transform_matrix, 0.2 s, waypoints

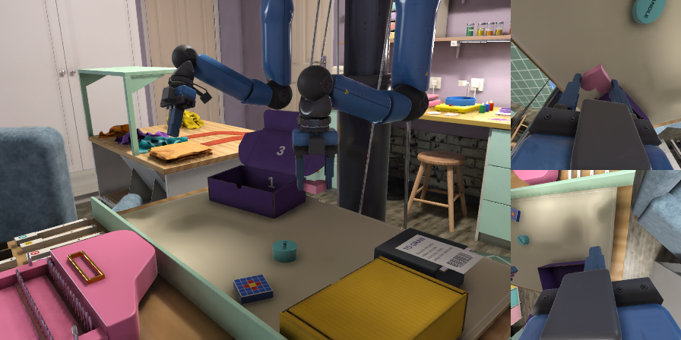R 460 -290 206, 46 21 -86, 5 -98 -21, 0. L 399 127 121, 0 0 -100, 64 -77 0, 53. Base. Camera 1150 607 423, -72 -63 -29, -65 76 -3
right matrix: 0.887 0.050 0.459 0.460 -0.055 -0.976 0.213 -0.290 0.459 -0.214 -0.863 0.206; gripper: 0.000
left matrix: 0.767 0.641 0.000 0.399 0.641 -0.767 0.002 0.127 0.001 -0.001 -1.000 0.121; gripper: 0.053
base: 0.000 0.000 0.000

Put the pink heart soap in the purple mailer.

right matrix: 0.887 0.051 0.459 0.460 -0.055 -0.975 0.213 -0.290 0.459 -0.214 -0.862 0.206
left matrix: 0.794 0.607 -0.001 0.389 0.607 -0.794 0.001 0.074 0.000 -0.002 -1.000 0.121; gripper: 0.051
